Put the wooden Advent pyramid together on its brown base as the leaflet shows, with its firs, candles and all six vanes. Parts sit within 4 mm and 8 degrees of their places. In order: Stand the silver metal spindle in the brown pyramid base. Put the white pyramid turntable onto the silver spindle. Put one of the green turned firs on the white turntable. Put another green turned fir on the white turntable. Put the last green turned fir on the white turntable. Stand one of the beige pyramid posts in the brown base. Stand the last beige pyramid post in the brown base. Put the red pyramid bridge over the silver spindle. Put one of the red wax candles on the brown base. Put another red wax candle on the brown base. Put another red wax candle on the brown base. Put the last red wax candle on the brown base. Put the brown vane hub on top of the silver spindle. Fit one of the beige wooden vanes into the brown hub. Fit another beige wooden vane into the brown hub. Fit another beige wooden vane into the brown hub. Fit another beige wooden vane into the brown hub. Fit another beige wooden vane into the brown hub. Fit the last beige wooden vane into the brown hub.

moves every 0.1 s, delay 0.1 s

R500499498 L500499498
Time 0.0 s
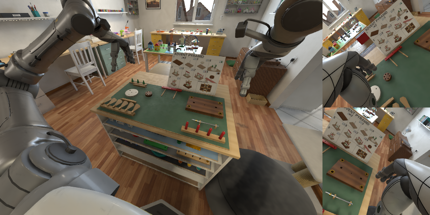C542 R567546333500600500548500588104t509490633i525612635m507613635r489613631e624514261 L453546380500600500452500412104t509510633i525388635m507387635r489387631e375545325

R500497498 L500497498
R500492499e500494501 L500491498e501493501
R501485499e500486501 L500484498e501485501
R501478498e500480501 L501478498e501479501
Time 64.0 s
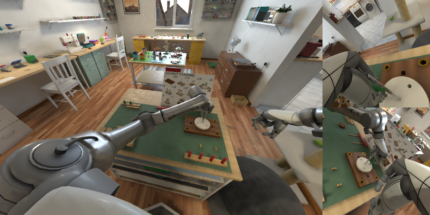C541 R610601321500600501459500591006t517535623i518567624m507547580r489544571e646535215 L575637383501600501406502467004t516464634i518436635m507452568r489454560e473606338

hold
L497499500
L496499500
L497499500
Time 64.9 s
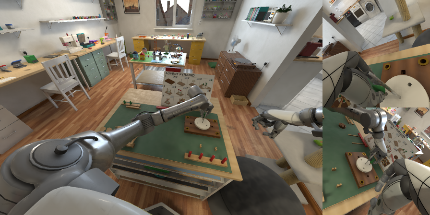C541 R610600321500600500459500591006t517535623i518567624m507547580r489544571e646535215 L574638383501600502406501467004t516464634i518436635m507452568r489454560e473606338

L499501499
L499502500
L499503500
L498502499500499500500
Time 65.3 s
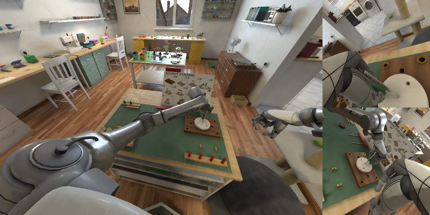C541 R610600321500600500459500591006t517535623i518567624m507547580r489544571e646535215 L574640383500600502406500467004t516464634i518436635m507452568r489454560e473606337

L497500499500497500500
L497499500500496500500
L498500500500496500500
L498500500501496500500
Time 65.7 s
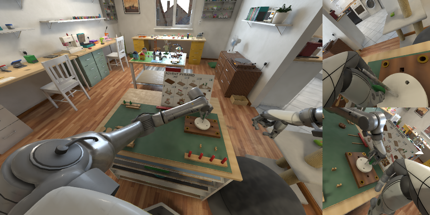C541 R610600321500600500459500591006t517535623i518567624m507547580r489544571e646535215 L574640383499600502407500463004t516464634i518436635m507452568r489454560e473607337

L497500500501496500500
L497500500501496500500
L497500499500495500500
L498500499500496500500
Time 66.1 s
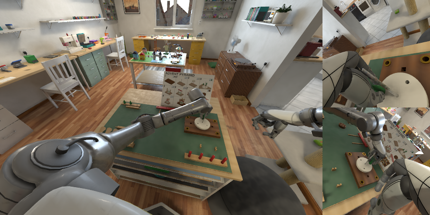C541 R610601321500600500459500591006t517535623i518567624m507547580r489544571e646535215 L573641384499600503409500458004t516464634i518436635m507452568r489454560e473609336

L498500499500497500500
L498500500500498500500
L498500500500498500500
hold
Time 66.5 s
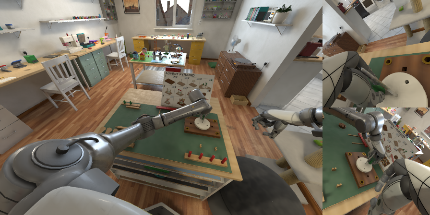C541 R610601321500600500459500591006t517535623i518567624m507547580r489544571e646535215 L573641384499600503412500453004t516464634i518436635m507452568r489454560e473610335

hold
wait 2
Lt502491498i500508498
Lt501497499i500503499
Lt500501500i501500500
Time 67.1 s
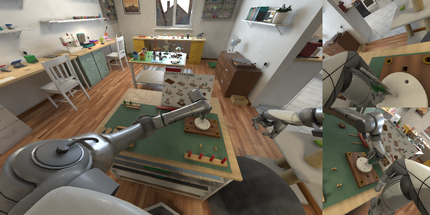C541 R610601321500600500459500591006t517535623i518567624m507547580r489544571e646535215 L573641384499600503412500452004t516464634i517436635m507452568r489454560e473610335

Li501500500
Lt500501500i500499500
hold
Lt500503500i500497500
